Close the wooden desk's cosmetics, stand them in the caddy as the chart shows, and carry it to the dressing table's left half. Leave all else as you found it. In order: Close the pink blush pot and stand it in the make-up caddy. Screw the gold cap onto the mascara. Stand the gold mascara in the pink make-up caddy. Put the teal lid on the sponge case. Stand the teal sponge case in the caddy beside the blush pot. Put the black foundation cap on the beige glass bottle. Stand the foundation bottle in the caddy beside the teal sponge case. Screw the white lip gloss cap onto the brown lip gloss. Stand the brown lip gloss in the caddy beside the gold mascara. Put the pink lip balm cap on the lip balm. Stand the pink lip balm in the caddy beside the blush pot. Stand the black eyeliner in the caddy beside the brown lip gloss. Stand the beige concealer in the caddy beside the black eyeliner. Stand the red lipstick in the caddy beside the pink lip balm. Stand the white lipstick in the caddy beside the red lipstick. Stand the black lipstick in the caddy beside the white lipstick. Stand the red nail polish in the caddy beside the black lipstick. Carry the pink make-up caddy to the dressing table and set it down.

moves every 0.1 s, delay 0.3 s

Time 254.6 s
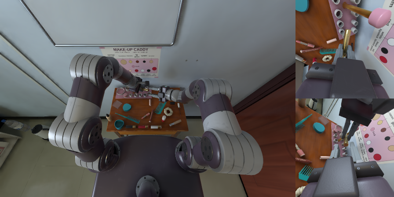C557 R503648364419537545499422562035e549568302 L487656373529589535528457586015e462552309 E500557

hold
hold
hold
R493502505
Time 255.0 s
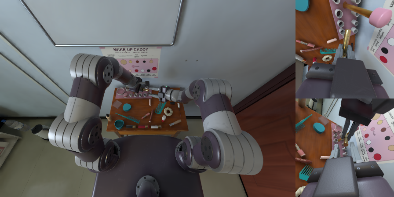C557 R503648364419537545499422562035e549568302 L487657373529589535528457586015e462552309 E500557

R487504510500501500500
R484506511
R485506508
R491503504 L500499499
hold
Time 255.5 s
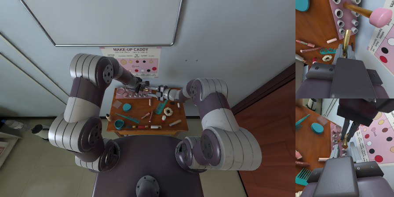C557 R499650368419537546499422563035e546570305 L487657373529589535528457586015e462552309 E500557

hold
R500499499500500500465
hold
hold
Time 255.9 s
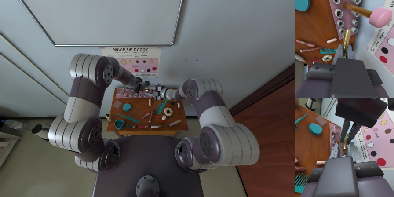C557 R496651369419537546500422563035e545571306 L487657373529589535528457586015e462552309 E500557

hold
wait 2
R500499499491504505500
R500499499481509511500
R500499499473513516500
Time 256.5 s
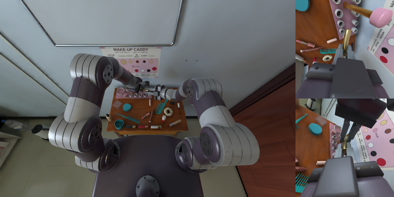C557 R496651369419537546500422563015e545571306 L487657373529589535528457586015e462552309 E500557

R500499499467516519500
R500499499464517521500
R500499499464517521500
R501499499464518521500
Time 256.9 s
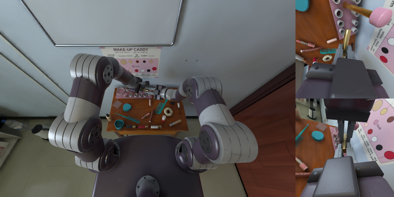C557 R496651369419537546523448582015e545569309 L487657373529589535529457586015e462552309 E500557

R501499500464518521500
R501499500465518521500
R501499500465518521500
R501499500464518521500
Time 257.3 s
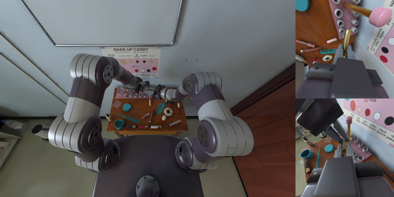C557 R496651369419537546549500587015e545568311 L488657373529589535529457586015e462552309 E500557

R501499500464519521500
R501499500464519520500
R501499500464519520500
R501499500464519520500
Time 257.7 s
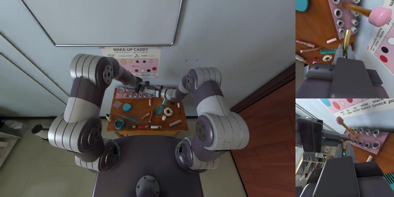C557 R496651369419537545558559556015e545567315 L488657373529589535529457585015e462552309 E500557

R501500500464519520500
R501500500464518520500
R502500500464518520500e500499501 L499499498500499501500
R502500499464518520500
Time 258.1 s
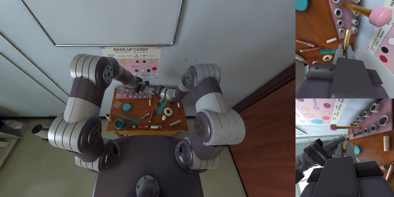C557 R496650369419537546541591499015e545565317 L488656373530589535528457586015e461552309 E500557

R501500499465518519500
R501499500470515516500
R501500500477512513510
R501500499487507507506e500500500 Le501496505
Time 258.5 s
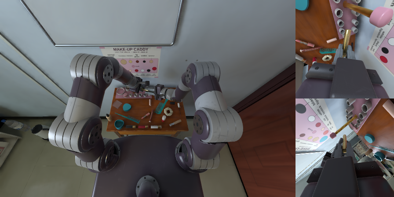C557 R496650369419537546500578437015e544564319 L488656373529589535528457586015e462552309 E500557

R501499499 L499499499
hold
R500500499502500499500
R500499499510496494500
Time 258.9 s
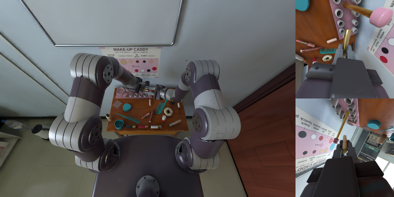C557 R496651369420538546480555419021e544565320 L487657373529589535528458586015e462552310 E500557

R500499499520491488500
R500499499529486483500
R500499499535483479500
R500499500538482477500
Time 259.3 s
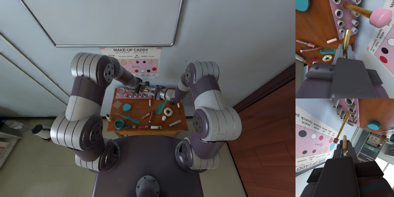C557 R496652369420538547487565425021e544565319 L487658373529589535528458586015e462552310 E500557

R500499499539482477500
R500499499539481477500
R500499499539481477500
R500499499539482478500
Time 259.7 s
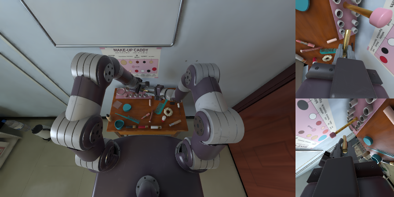C557 R496652370420538547526592470021e544566317 L487658373529589535528458586015e462552310 E500557

R500499499539482478500
R499499499539482477500
R499499499536483478500
R500499499523489487500
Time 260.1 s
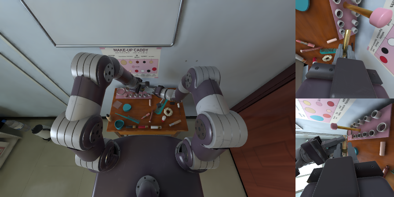C557 R496652369420537547555576534021e545567315 L487658373529589535528458586015e462552310 E500557

hold
hold
hold
R500499499516493490500
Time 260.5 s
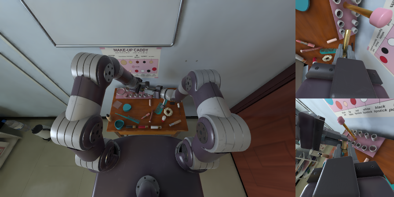C557 R496651370419537547559540570021e545568313 L487658373529589535528458586015e462552310 E500557

R500499499533485480500
R499499499539482477500
R499499498539482478500
R500499498539481478500
